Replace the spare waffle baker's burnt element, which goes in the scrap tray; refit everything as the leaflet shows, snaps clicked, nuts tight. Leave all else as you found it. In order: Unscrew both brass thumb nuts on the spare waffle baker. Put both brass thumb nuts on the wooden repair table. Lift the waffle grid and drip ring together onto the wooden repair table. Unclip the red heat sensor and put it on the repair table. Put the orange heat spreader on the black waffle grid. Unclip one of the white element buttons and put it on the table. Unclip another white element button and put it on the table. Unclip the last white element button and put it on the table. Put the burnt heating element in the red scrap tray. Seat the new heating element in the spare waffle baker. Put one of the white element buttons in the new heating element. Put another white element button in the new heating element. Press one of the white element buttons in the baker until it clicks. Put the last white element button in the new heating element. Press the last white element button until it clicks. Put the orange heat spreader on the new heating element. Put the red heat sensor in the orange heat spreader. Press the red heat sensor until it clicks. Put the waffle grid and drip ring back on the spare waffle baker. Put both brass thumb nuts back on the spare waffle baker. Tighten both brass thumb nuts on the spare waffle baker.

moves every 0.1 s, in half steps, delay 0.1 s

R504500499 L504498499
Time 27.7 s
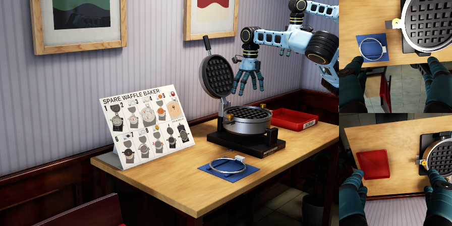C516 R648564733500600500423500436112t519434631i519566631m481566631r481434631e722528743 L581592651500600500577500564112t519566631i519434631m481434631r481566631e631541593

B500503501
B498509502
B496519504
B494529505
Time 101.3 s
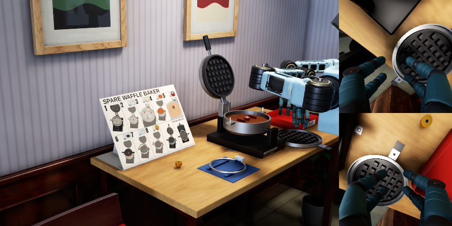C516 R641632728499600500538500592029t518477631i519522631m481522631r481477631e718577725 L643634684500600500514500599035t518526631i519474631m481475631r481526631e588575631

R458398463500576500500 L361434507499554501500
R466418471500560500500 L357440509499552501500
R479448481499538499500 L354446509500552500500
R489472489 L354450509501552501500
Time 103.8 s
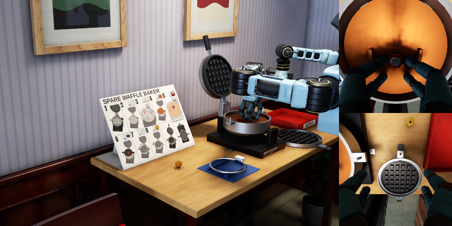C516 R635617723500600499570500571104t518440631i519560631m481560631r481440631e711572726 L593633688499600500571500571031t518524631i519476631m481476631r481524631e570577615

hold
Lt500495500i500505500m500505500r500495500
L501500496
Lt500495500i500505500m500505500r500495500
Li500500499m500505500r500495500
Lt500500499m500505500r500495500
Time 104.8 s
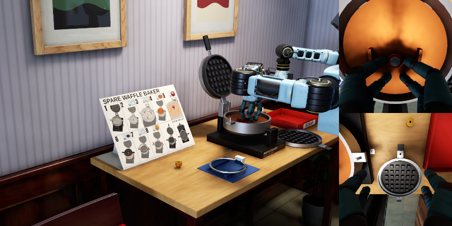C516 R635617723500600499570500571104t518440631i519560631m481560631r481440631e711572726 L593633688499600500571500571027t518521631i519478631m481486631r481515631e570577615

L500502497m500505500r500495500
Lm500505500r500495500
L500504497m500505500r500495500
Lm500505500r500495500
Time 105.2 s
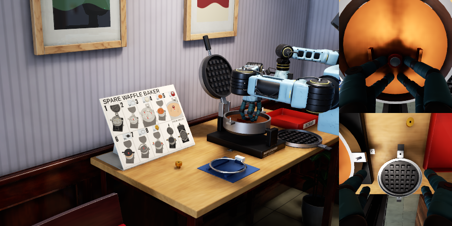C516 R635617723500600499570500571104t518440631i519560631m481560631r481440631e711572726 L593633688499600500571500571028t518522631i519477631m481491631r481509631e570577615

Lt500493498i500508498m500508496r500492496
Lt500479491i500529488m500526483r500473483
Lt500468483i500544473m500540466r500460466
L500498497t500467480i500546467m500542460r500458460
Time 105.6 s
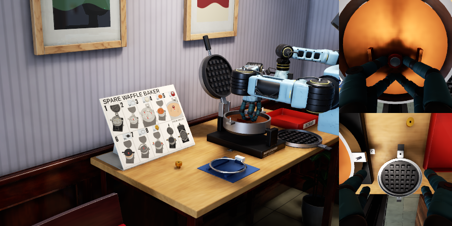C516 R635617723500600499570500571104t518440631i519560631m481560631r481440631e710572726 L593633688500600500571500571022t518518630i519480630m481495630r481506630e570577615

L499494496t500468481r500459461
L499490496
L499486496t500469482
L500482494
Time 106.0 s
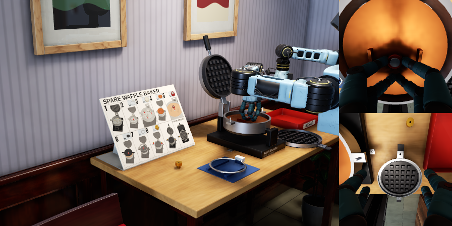C516 R634617723500600499570500571104t518440631i519560631m481560631r481440631e711572726 L593633688499600500571501571020t518517629i519481630m481496630r481505630e570577615

L501478496
L501478496t500474486i500540474m500536469r500463469
L500478497t500479491i500534481m500531477r500469477
L500482497t500485495i500526488m500524485r500476485
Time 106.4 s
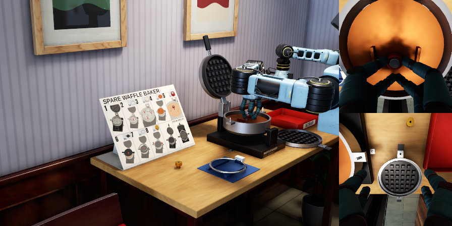C516 R635617723500600499570500571104t518440631i519560631m481560631r481440631e711572726 L593630688499600500571500571020t518517629i519481630m481496630r481505630e570575615

Lt500487496i500523490m500521487r500479487
Lt500486495
Lr500478487
L500498497
hold
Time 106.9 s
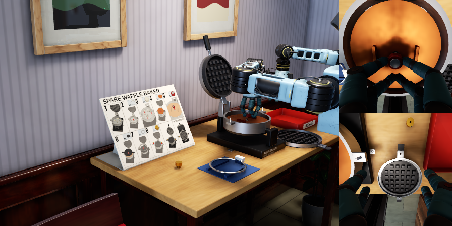C516 R634617723500600499570500571104t518440631i519560631m481560631r481440631e711572726 L593628688499600500571500571021t518518630i519481630m481495630r481506630e570575615

R497498494 L500494497500498500500t500486495i500521491m500520488r500480488
R480500483 L494474494500492500500t500489496i500518493m500517491r500483491
R458502466 L485452487500486500500t500490497i500515494m500514492r500485492
R428506447 L454440470500474500500t500492498i500513496m500512494r500487494
R406508433 L420444450500464500500t500493498i500512496m500511494r500488494
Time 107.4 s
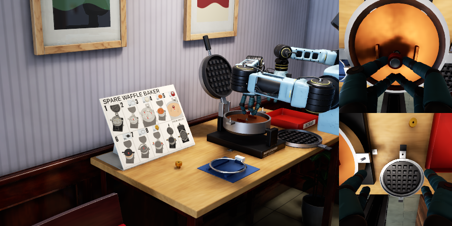C516 R630618720500600499571500571104t518440631i519560631m481560631r481440631e705572726 L591623687499600500566500575022t518518630i519480630m481495630r481506630e569572613

R392508421e386490484 L393460434501456499500t500492498i500513496m500512494
R383508416 L379478423500452500500t500490497i500515495m500514493r500486493
R382508414 L373496420500452500500t500489497i500517494m500516492r500484492
R382510414 L372506418500450500500t500488496i500519493m500517490r500483490
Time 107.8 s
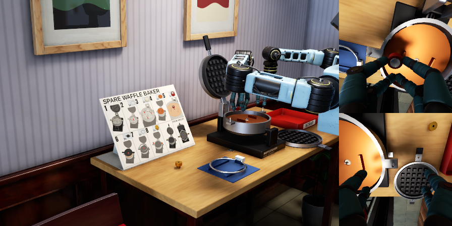C516 R612619708501600499571500571104t518440631i519560631m481560631r481440631e687571723 L574618677500600501546499589022t518518630i519480630m481495630r481506630e562571601

R386510416 L372516418499450499500t500487495i500521492m500519489r500481489
R390510420 L373520420499450499500t500492498i500513496m500512494r500488494
R406508430 L373526420497450500500t500495499i500509497m500508496r500492496
R427506443 L375532421499450501500t500494498i500512496m500511495r500489495
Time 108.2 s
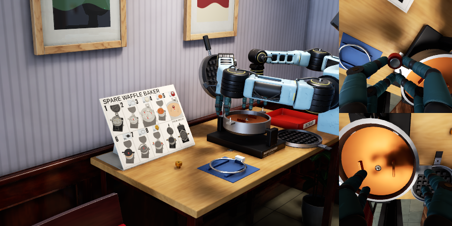C516 R595621696501600500570499571104t518440631i519560631m481560631r481440631e669571714 L554621665501600501522499598023t518519631i519480630m481495630r481506630e557573588

R455504463 L379542423499450501500t500494498i500509497m500508496r500491496
L385552426499450501500t500493498i500512496m500511495r500489495
L393568431499452501500t500491497i500514495m500513493r500487493
L401584437499450501500t500490496i500516494m500515492r500485492
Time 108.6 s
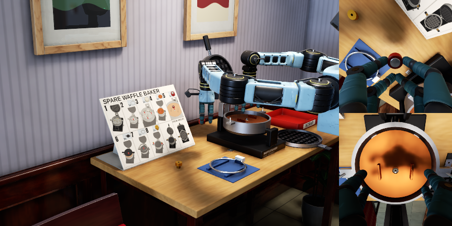C516 R589621691500600500571500571104t518440631i519560631m481560631r481440631e664571710 L535629653501600500495500600023t518519631i519480630m481495630r481506630e556577579

L414602447500450503500t500488496i500518493m500517491r500483491
L428618456500450503500t500487495i500520491m500519489r500481489
L447626466500452503500i500522491m500520489r500480489
L465626476500456503500
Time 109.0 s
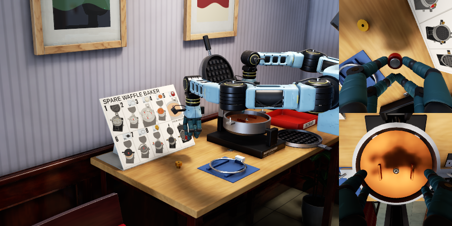C516 R589621691500600500570500571104t518440631i519560631m481560631r481440631e664571710 L522646646501600500469500595021t518518630i519480630m481495630r481506630e556583577

L482608484500464503500e504536513
L493586493501474501500
L501560499501484501500
L503542500
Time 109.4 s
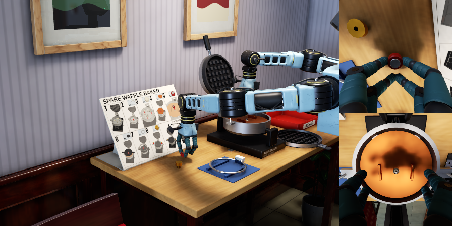C516 R589621691500600500570500571104t518440631i519560631m481560631r481440631e664571710 L520661644501600500454500589021t518518630i519480630m481495630r481506630e556588578

L503526500
Lt500492497i500514495m500513493r500486493
Lt500496499i500509497m500508496r500492496
Lt500494499i500511496m500510495r500490495
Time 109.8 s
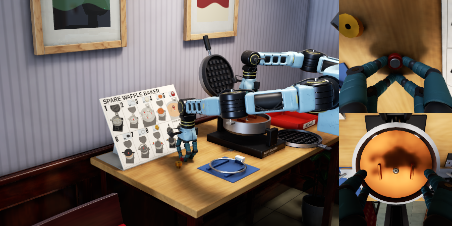C516 R589621691500600500570500571104t518440631i519560631m481560631r481440631e664571710 L520664644500600500452500588022t518518630i519480630m481495630r481506630e556589579

Lt500492498i500513496m500512494r500487494
Lt500490497i500516494m500515492r500485492
Lt500489497i500519493m500517491r500483491
Lt500488496i500521492m500519490r500481490
R501500501 Lt500487496i500522491m500520489r500480489
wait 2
R503518500
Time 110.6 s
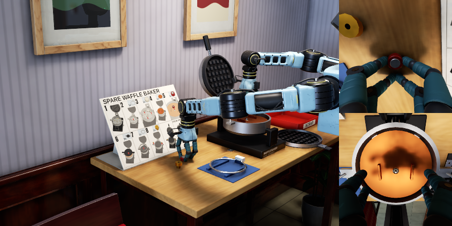C516 R589621691500600500570500571104t518440631i519560631m481560631r481440631e664571710 L520664644500600501453499588021t518518630i519480630m481495630r481506630e556589579

R504536499 L504504499
R506552497
R504554499
R504552499
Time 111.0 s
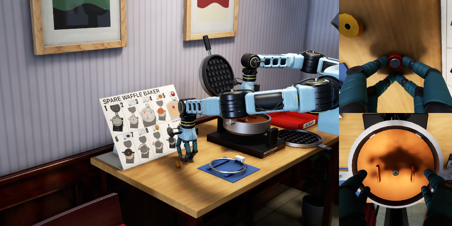C516 R590626691500600500571500571104t518440631i519560631m481560631r481440631e664574711 L520664644500600501453499588021t518518630i519480630m481495630r481506630e556589579

R503544500
R503530500
hold
hold
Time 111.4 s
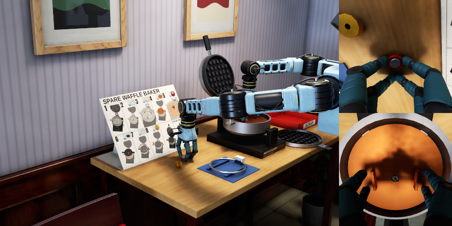C516 R590633691500600500570500571104t518440631i519560631m481560631r481440631e664576711 L520664644500600501453499588021t518518630i519480630m481495630r481506630e556589579

hold
hold
Rt500506500i500494500m500495500r500506500 Lt500490497i500516494m500515492r500485492
R501500499501502501500t500512500i500488500m500489500r500512500 Lt500497499i500506498m500505498r500495498
Rt500512500i500488500m500489500r500512500 Lt500501500i500499500m500499500r500501500
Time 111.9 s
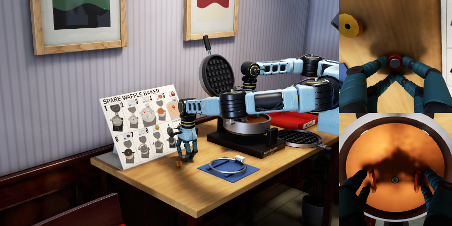C516 R590633691500600500570500571099t518443631i519558631m481558632r481443631e664577711 L520664644500600501453499588022t518518630i519480630m481495630r481506630e556589579

R501500499500500500500t500512500i500489500m500490500r500511500 Lt500503500i500497500m500497500r500503500
R503498500500500500500t500507501i500490501m500491501r500509501 Lt500505500i500495500m500495500r500505500
Rt500522500i500465499m500466499r500533499 L503502500t500511501i500490501m500482501r500517501
Rt500537496i500443489m500444490r500554489 L503484500t500512501i500488501m500480501r500518501
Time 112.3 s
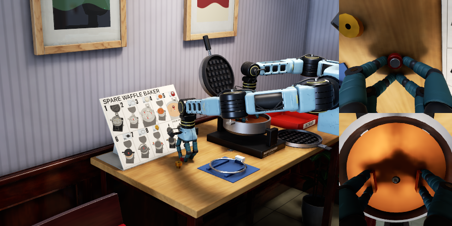C516 R590634691500600500571500571087t518449631i519553631m481553631r481449631e664577711 L520664644500600500452500588027t518521630i519478630m481493630r481509630e556589579

R503496500t500542493i500437483m500438484r500560483 L503462500500498500500t500512501i500487501m500478501r500519501
R503484500r500560483 L504434501500488500500i500494501m500484500r500513500
R503468500 L507410501500474500500t500497500i500503500m500496500r500504500
R504452499 L516390504500456500500t500493500i500508500m500502500r500499500
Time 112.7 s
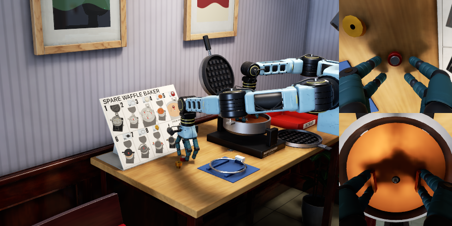C516 R590633691500600500571500571085t518450631i519551631m481551632r481450631e664576711 L519658644500600500450500587051t518533631i519466631m481471631r481528631e556586577

R508442500 L524374510500444500500r500497500
R524424504 L538368516499436499500
R544412510 L552370524499432499500
R579418520 L572380536499430499500
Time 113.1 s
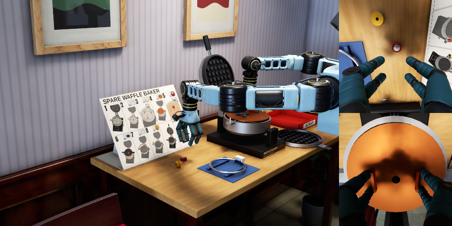C516 R591624691500600500571500571085t518450631i519551631m481551632r481450631e667571712 L523640645500600501428499569036t518526631i519473631m481474631r481526631e556580575

R610436529 L590394546499430499500
R635462535 L607414555499430499500
R647484538e630496555 L620436559499430499500e505468542
R651504539 L625458562499430499500
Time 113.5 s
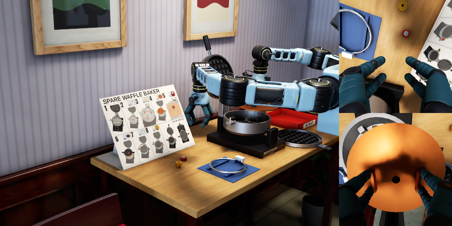C516 R607615696499600500571501571085t518450631i519551631m481551632r481450631e683569721 L536624652500600501408499538036t518526631i519474631m481474631r481526631e556574579

R652518538 L630474563499430499500
R650532538 L632490566499430499500
R647546535 L634498568500430497500
R637566534 L635504566501430499500
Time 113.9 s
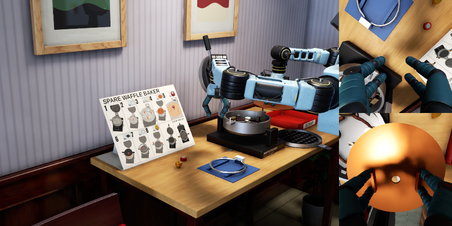C516 R629618702498600500571501571084t518450631i519551631m481551632r481450631e705572726 L555620662499600500400499502036t518526631i519474631m481474631r481526631e557572587

R627582529 L634506565501430499500
R609602525 L632510563501430499500
R592616519 L630512563501430499500
R569628513 L627516563501430499500
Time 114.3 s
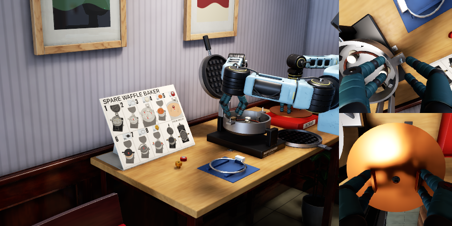C516 R648631707499600500571501571084t518450631i519551631m481551632r481450631e725578724 L575621673499600500406499465036t518526631i519474631m481474631r481526631e561571599

R549630507 L621518560501434499500
R531616503e516526493 L601522549501444499500
R517594500 L578522536501456499500
R507568499 L548518520501472499500
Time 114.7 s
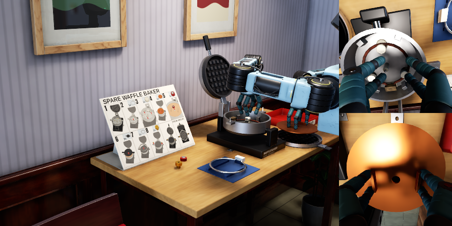C516 R655651709500600499571501571084t518450631i519551631m481551632r481450631e730583722 L593624682499600500423499436036t518526631i519474631m481474631r481526631e567572611

R503546497 L525510509501484499500
R500526497
L503500497
hold
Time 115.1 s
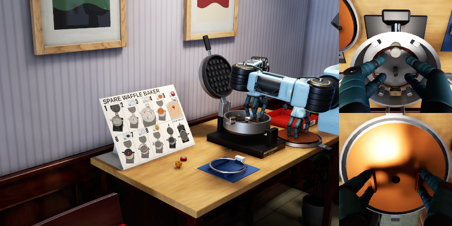C516 R656658709500600500571501571084t518450631i519551631m481551632r481450631e729585722 L597626684500600500430500429036t518526631i519474631m481474631r481526631e569572613

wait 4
L499498496
hold
hold
hold
R500500497t500532497i500451492m500452493r500547492 L496520501t500499500i500501500m500501500r500499500
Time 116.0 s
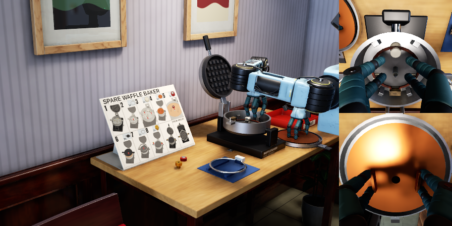C516 R656659709500600500571500571084t518450631i519551631m481551632r481450631e729585722 L597626684500600500430500429036t518526631i519474631m481474631r481526631e568572613

Rt500511501i500483501m500483501r500517501 L493538504t500495499i500507499m500507499r500493499
Rt500499500i500501500m500501500r500499500 L493554504t500499500i500501500m500501500r500499500
R500498497t500497500i500503500m500503500r500497500 L493556501t500494499i500509498m500509498r500491498
R500486497t500495500i500505500m500505500r500495500 L497552500t500501500i500499500m500498500r500501500
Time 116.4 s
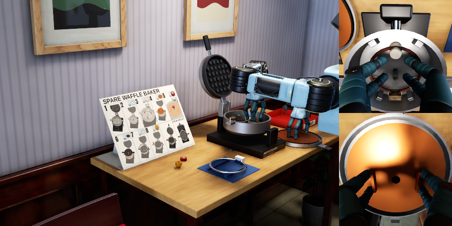C516 R656659709500600500571500571089t518448631i519554631m481554631r481448631e729585722 L596633685500600500430500429029t518523631i519477631m481478631r481522631e569575613

R500474497t500492500i500507500m500507500r500493500 L500542497
R500460497 L503528494m500496501r500504501
R500454497t500497500i500501500m500501500r500497500 L507514490
R500462497
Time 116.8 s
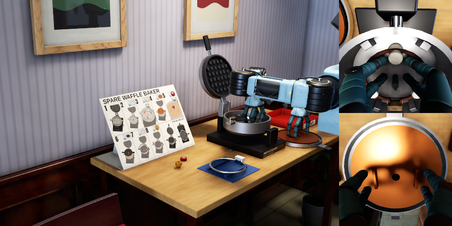C516 R656654709499600500571501571103t518441631i519560631m481560631r481442631e730584722 L596638685500600500430500429031t518524631i519477631m481476631r481523631e568578613

hold
hold
Lt500501501i500499501
L503500494
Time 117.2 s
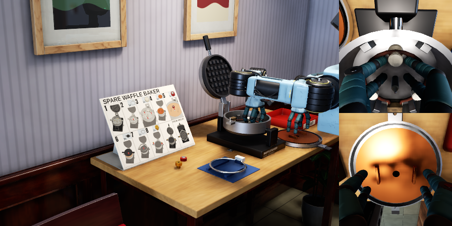C516 R656651709500600500571501571100t518441631i519558631m481558631r481442631e730583722 L596638684500600500430500429030t518523631i519477631m481476631r481524631e568578613

hold
Lt501501501i500498501
hold
R500498494
Lt501502500
Li500497500
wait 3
R489478503501516499500t500513501i500488500m500489500r500511500 L504500493t500496500i500504500m500505500r500495500
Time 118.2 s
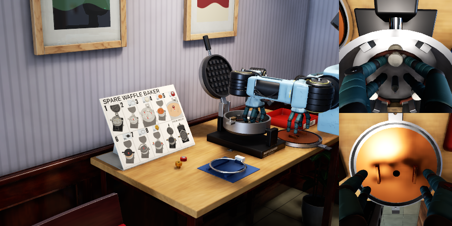C516 R656651709500600500571501571100t518441631i519558631m481558631r481442631e730583722 L596638684500600500430500429030t518523631i519477631m481476631r481524631e568578613

R476458513501534499500 L504500493500502500500t500495500
R457428525500560500500t500512500i500488500m500489500r500511500 L504502493
R443408533500578500500t500510500i500489500m500490500r500511500 L503502494500500500500t500495500i500504500m500505500r500495500
R435394539500592500500t500510500i500488500m500490500r500511500 Lt500501500i500499500m500505500r500495500
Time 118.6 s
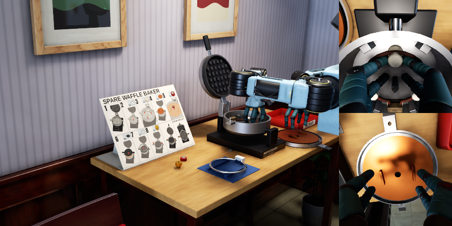C516 R651643712500600500586500551074t518456631i519545631m481546632r481453631e726581724 L596638684500600500429500429023t518519631i519480631m481481631r481519631e568578613

R432388542500596500500t500511500i500488500m500489500r500511500e435462514 L503502494500500500500t500501500
R432388542500596500500t500511500i500489500m500489500r500511500 Lm500505500r500495500
R435392539500592500500t500512500i500488500m500489500r500511500 Lm500505500r500495500
R445408532501580501500t500505500i500495500m500488500r500512500
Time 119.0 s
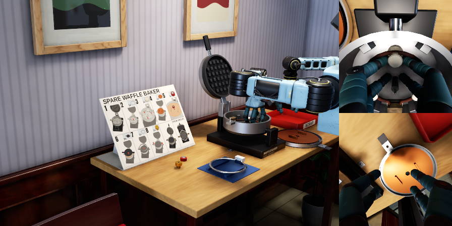C516 R640626719500600499600500503047t518469632i519532631m481534632r481466632e716575726 L596639684500600500430500429023t518519631i519480630m481486631r481513631e568578613

R456426524501564501500t500505500i500495500m500494500r500505500 Lm500505500r500495500
R473452513501540501500i500496499m500494499r500505499 Lm500505500r500495500
R486474506t500507498i500491498m500493498r500507498
Rt500501500i500497500m500498500r500502500 Lm500505500r500495500
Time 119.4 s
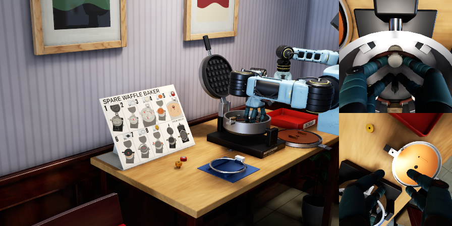C516 R635617722500600500597500475036t518474631i519526631m481526631r481474631e711572726 L596639684500600500429500429023t518519631i519480630m481492631r481508631e568578613

Rr500501500 Lt500499500m500501500r500499500
Lt500486495i500519493m500518490r500481490
Rt500499500 L504500496t500474487i500536480m500534474r500466474
L504498496t500467479i500546466m500542459r500458459
L504496496t501468480m500541461r500460460
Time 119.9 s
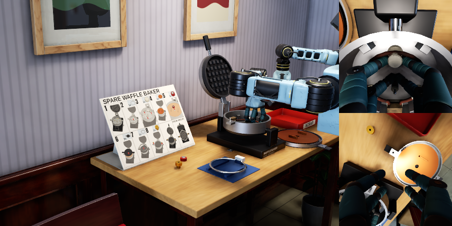C516 R634617723500600500597500475035t518474631i519525631m481526632r481475631e711572726 L596639684500600500429500429019t518516630i519482630m481495630r481505630e568578613

L506490494t501469481i500545466r500460461
L506486494t501470482
L506480494
L506480494
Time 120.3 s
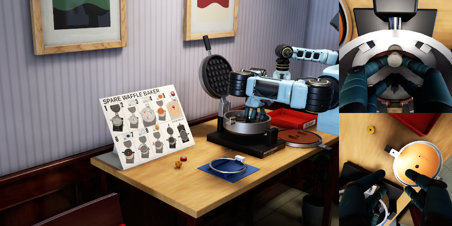C516 R634617723500600500597500475035t518474631i519525631m481526632r481475631e711572726 L596638684499600500429500429017t518515629i519482630m481495629r481504629e568577613

L504476496
L504476496
hold
L500490497t500473485i500543470m500539465r500462465
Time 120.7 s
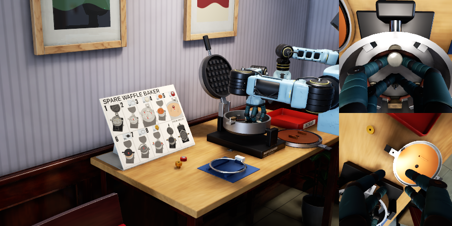C516 R634617722500600500597500475035t518474631i519525631m481526632r481475631e711572726 L597635684500600500429500429016t519515629i519482630m481495629r481504629e568576613

Lt500478490i500537478m500534474r500467474
Lt500483493i500530485m500527482r500473482
Lt500488496i500523490m500521488r500479488
hold
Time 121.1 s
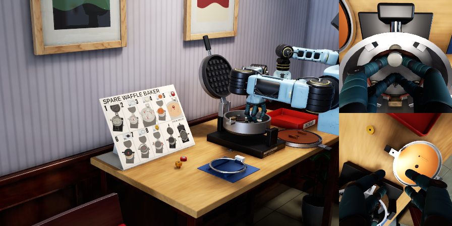C516 R634617723500600500597500475035t518474631i519525631m481526632r481475631e710572726 L597634684500600500429500429017t519516629i519482630m481495630r481505630e568576613

R497498494 L499494496t500488496i500521491m500519489r500481489
R476502484 L490474493500506500500t500490497i500518493m500516491r500484491e499480496
R446506471 L477452486500512500500t500491497i500515494m500514492r500486492e490476482
R413510454 L445438470500524500500t500492498i500513496m500512494r500488494e479468462
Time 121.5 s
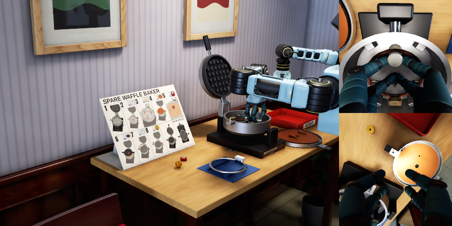C516 R633617722500600500597500475035t518474631i519525631m481526632r481475631e708572726 L596633684500600500429500430019t519517630i519482630m481494630r481505630e568574612

R386514441 L413436454500534500500t500493498i500512496m500511494r500489494e468476442
R369516430 L386444441500542500500m500512494
R362518425 L372452433500546500500t500491497i501515495m500514493r500487493
R362522425 L366460430500546500500t500490497i501517494m500515492r500485492
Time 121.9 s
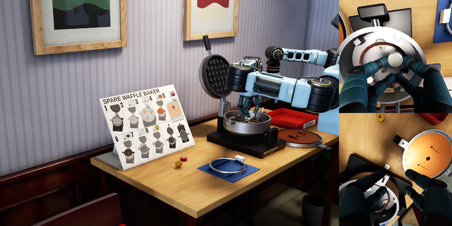C516 R616619714501600500597499475035t518474631i519525631m481526632r481475631e689571723 L583623677500600501417500444019t519517631i519482630m481494630r481505630e562571602

R368526428 L365468428499546501500t500488496i501519493m500517491r500483491
R390532440 L363478430499546501500t500487495i501520491m500519489r500481489
R417534453 L363492430499548501500t500486494i501522490m500520488r500480488
R451526470 L368514431499548501500i501521490
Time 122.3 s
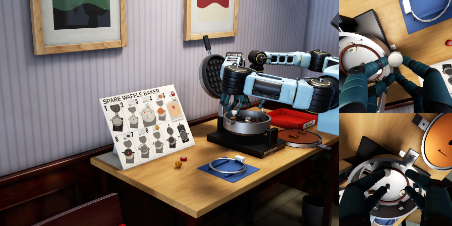C516 R597624704501600500597499475035t518474631i519525631m481526632r481475631e671573715 L562619667500600501406500465018t519517630i519482630m481494630r481505630e558571589

L375540435499548501500t500487495i501521491m500520489
L390572443499546501500i501521491
L407600451499546501500
L430624463499546501500
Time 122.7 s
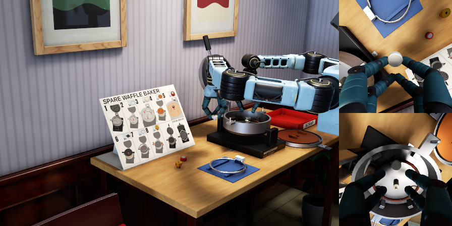C516 R592626701500600500597500475035t518474631i519525631m481526632r481475631e668574714 L543625657501600500401501490018t519516630i519482630m481495630r481505630e556575581

L452640474500546503500
L472646483500546503500
R503500500 L487642490500544503500
L497620494501536501500
